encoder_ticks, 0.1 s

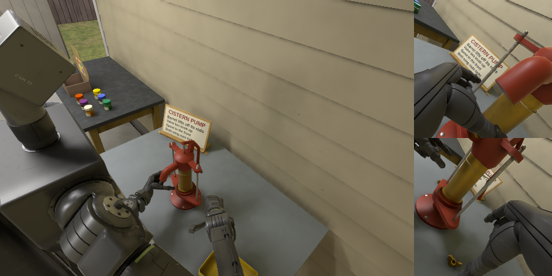R joints 39 71 -78 124 44 -18 13, 398 -157 152, 17 22 -96, 58 77 28, 59, tips 13 -10 103, 13 86 105, 5 36 63, -9 34 55, -18 33 50. L joints -21 9 -50 109 87 71 -7, 358 48 163, 94 -29 -16, -29 -96 -1, 61, tips 13 11 103, 13 -89 104, 5 -37 62, -8 -34 56, -18 -33 50. Torso joints 805. Base. Camera 83 -470 893, 51 56 -66, 76 -65 4
2497,2850,1165,3454,2551,1847,2201,59,13,-10,103,13,86,105,5,36,63,-9,34,55,-18,33,50,1810,2146,1477,3289,3032,2851,1964,61,13,11,103,13,-89,104,5,-37,62,-8,-34,56,-18,-33,50,805,0,0,2048

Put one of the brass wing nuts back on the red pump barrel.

2497,2850,1165,3454,2551,1847,2201,60,13,-11,104,13,89,104,5,37,63,-9,34,55,-18,33,49,1810,2146,1477,3289,3032,2851,1964,62,13,11,103,13,-89,104,5,-37,63,-9,-34,55,-18,-33,51,805,0,0,2048
